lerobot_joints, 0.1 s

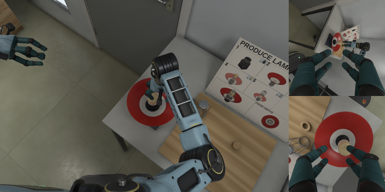R joints 21 46 -22 95 -130 98 120, 462 -346 184, 0 0 -100, 18 98 0, 45, tips 19 -31 131, 19 31 131, -19 32 131, -19 -31 131. L joints 55 33 -49 68 -68 76 -74, 559 80 335, -5 -86 -51, -1 -51 86, 26, tips 18 21 131, 19 -21 131, -19 -21 131, -19 21 131. Torso joints 890. Base. Camera 113 -276 981, 40 -1 -92, -3 -100 -1
{"right_j1.pos": 21.1, "right_j2.pos": 46.0, "right_j3.pos": -22.4, "right_j4.pos": 94.9, "right_j5.pos": -129.9, "right_j6.pos": 97.6, "right_j7.pos": 119.6, "right_grip.pos": 41, "right_thumb_x.pos": 18.7, "right_thumb_y.pos": -30.6, "right_thumb_z.pos": 131.3, "right_index_x.pos": 18.6, "right_index_y.pos": 30.9, "right_index_z.pos": 131.1, "right_middle_x.pos": -18.6, "right_middle_y.pos": 31.5, "right_middle_z.pos": 130.9, "right_ring_x.pos": -18.6, "right_ring_y.pos": -31.1, "right_ring_z.pos": 131.0, "left_j1.pos": 54.6, "left_j2.pos": 32.8, "left_j3.pos": -48.6, "left_j4.pos": 68.4, "left_j5.pos": -68.1, "left_j6.pos": 76.4, "left_j7.pos": -73.8, "left_grip.pos": 23, "left_thumb_x.pos": 18.5, "left_thumb_y.pos": 21.1, "left_thumb_z.pos": 130.7, "left_index_x.pos": 18.6, "left_index_y.pos": -21.1, "left_index_z.pos": 130.9, "left_middle_x.pos": -18.6, "left_middle_y.pos": -20.9, "left_middle_z.pos": 131.0, "left_ring_x.pos": -18.6, "left_ring_y.pos": 21.1, "left_ring_z.pos": 130.8, "t1.pos": 890.2, "forward.pos": 0.0, "left.pos": 0.0, "turn_left.pos": 0.0}

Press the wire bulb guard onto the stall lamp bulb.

{"right_j1.pos": 18.2, "right_j2.pos": 52.5, "right_j3.pos": -17.5, "right_j4.pos": 91.0, "right_j5.pos": -125.1, "right_j6.pos": 94.9, "right_j7.pos": 112.0, "right_grip.pos": 41, "right_thumb_x.pos": 18.7, "right_thumb_y.pos": -30.6, "right_thumb_z.pos": 131.3, "right_index_x.pos": 18.6, "right_index_y.pos": 32.1, "right_index_z.pos": 131.1, "right_middle_x.pos": -18.6, "right_middle_y.pos": 31.6, "right_middle_z.pos": 130.8, "right_ring_x.pos": -18.6, "right_ring_y.pos": -30.9, "right_ring_z.pos": 131.0, "left_j1.pos": 54.6, "left_j2.pos": 32.7, "left_j3.pos": -48.6, "left_j4.pos": 68.3, "left_j5.pos": -68.1, "left_j6.pos": 76.4, "left_j7.pos": -73.8, "left_grip.pos": 23, "left_thumb_x.pos": 18.5, "left_thumb_y.pos": 21.0, "left_thumb_z.pos": 130.8, "left_index_x.pos": 18.6, "left_index_y.pos": -20.6, "left_index_z.pos": 131.0, "left_middle_x.pos": -18.6, "left_middle_y.pos": -20.6, "left_middle_z.pos": 131.3, "left_ring_x.pos": -18.6, "left_ring_y.pos": 21.0, "left_ring_z.pos": 130.7, "t1.pos": 890.2, "forward.pos": 0.0, "left.pos": 0.1, "turn_left.pos": 0.0}
